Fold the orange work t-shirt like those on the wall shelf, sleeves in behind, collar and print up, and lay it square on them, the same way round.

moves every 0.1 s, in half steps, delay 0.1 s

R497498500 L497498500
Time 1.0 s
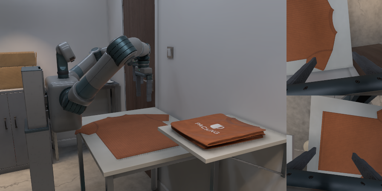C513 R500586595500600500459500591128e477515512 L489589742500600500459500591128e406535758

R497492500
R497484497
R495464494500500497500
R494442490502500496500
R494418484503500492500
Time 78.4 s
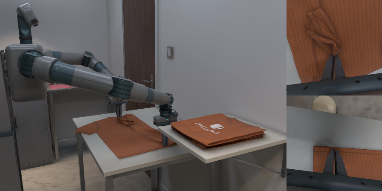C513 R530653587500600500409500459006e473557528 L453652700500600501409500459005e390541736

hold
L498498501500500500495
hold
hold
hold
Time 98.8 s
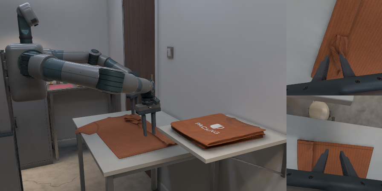C513 R507632574505600502409505459040e466543498 L483639694503600503446504416035e407537718

L497532497495452504500
L497540497497452503500
L497546497500456500500
L499548498500462500500
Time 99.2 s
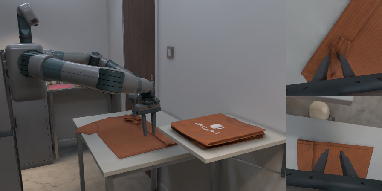C513 R507632574505600502409505459040e466543498 L483643693500600500469500405035e409541716

L499540498500470500500
L498528501499480498500
L497516500499488498500
hold
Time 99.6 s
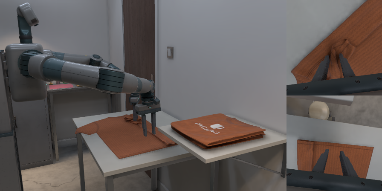C513 R507632574505600502409505459040e466543498 L484650692499600500488500401035e409546713

hold
hold
hold
L497498500502500499492
hold
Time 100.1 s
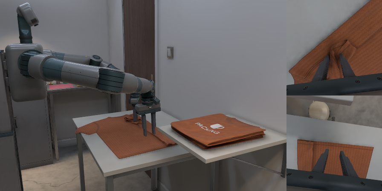C513 R507632574505600502409505459040e466543498 L484652692500600499490499401035e409546714

hold
hold
hold
L497498503500500500494
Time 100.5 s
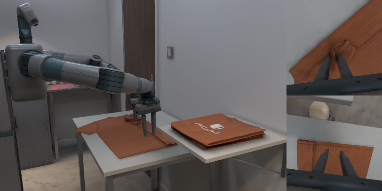C513 R507632574505600502409505459040e466543498 L484652692500600500490500400027e409546714

hold
hold
hold
L497498500500500500492
hold
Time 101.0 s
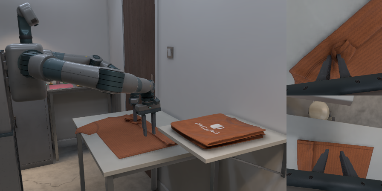C513 R507632574505600502409505459040e466543498 L484652693500600500490500400021e409546714

hold
hold
L497498500500500500493
L497498500500500500493
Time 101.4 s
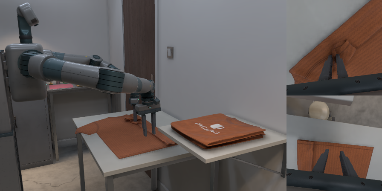C513 R507632574505600502409505459040e466543498 L484652693500600500490500400004e409546713

L497498500500500500495
hold
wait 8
L496492501499502498500
L493484501499504498500
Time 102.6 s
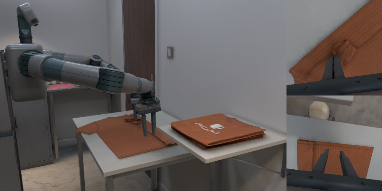C513 R507632574505600502409505459040e466543498 L484652692500600500490500400002e410546713

L489468499500508500500
L483456496500512500500
L478448493500518500500
L474450491500522500500
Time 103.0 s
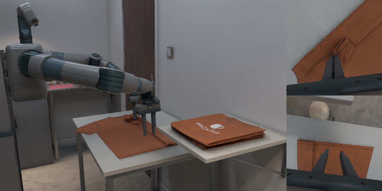C513 R507632574505600502409505459040e466543498 L482647692500600500486500401002e409543715

L471458488498522501500
L467470486498524501500e493476514
Re505496509 L464478486498524501500
L460484484500524500500
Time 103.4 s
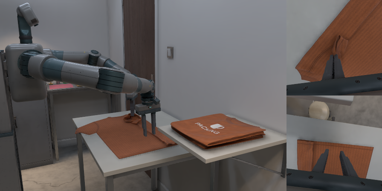C513 R507632574505600502409505459040e466543498 L478641690500600500473500404002e406538719

L458486486500524500500
L456490483500524500500
L456496483500524500500
L457500481500524500500
